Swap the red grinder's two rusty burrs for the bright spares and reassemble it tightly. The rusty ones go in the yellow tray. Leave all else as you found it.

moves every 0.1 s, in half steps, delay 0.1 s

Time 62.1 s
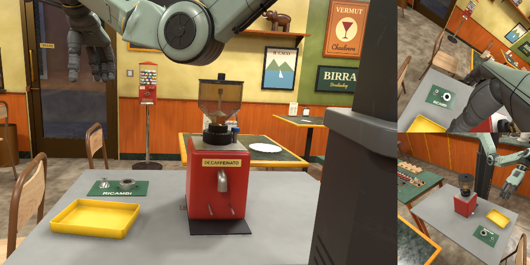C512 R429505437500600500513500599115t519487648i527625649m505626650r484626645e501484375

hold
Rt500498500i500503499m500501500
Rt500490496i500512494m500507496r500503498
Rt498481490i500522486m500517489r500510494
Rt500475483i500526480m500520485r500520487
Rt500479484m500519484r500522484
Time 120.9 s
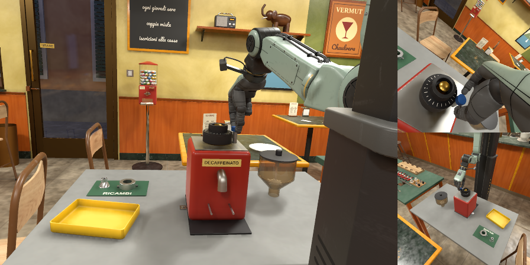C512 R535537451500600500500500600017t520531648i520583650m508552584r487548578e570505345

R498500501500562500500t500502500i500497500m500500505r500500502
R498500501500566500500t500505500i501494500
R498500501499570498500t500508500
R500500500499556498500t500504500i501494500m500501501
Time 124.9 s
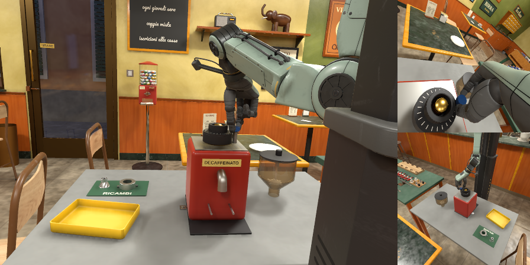C512 R535537451500600501559500581011t519534648i521576650m508553590r487549580e564504354

R500500500497474499500t502513497i502489496m500500496r500500496
R500500500500444500500t501512497m500500496
R500500500500430500500t500510498i501490497m500500496r500500496
R500500500501434502500t501511497i501489497m500500496
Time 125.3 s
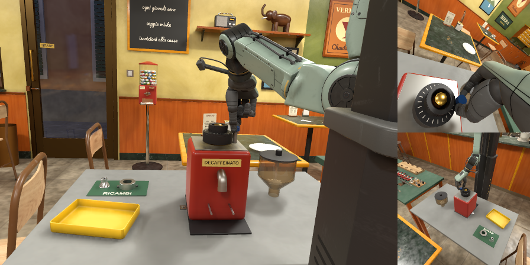C512 R535537451500600499534500594008t520537648i521575650m508553586r487549576e567505350

R500500500501438502500m500500496r500500497
R500500500503438501500t501511497m500500496r500501497
R500500500503438501500m500500496r500501497
R502500499500440500500
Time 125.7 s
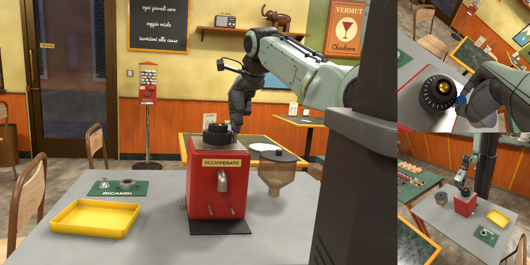C512 R535537451500600500481500598008t520537648i521575650m508553580r487549571e570505344

R502500499500440500500m500500497r500501497
R500500500500440500500
R500500500498438501500t500511497m500501497r500501498
R500500500498440501500t500509498i502491497m500501499r500501499
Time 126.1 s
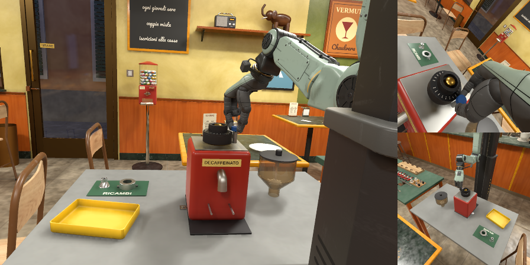C512 R535537451500600500439500579008t520537648i521575650m508553577r487550569e569505349

R502500499500460500500t500503499i500496499
Rt501500500i500501500m500499502r500499501
Rt500499500r500499501
R500500500500504500500t500499500i500501500
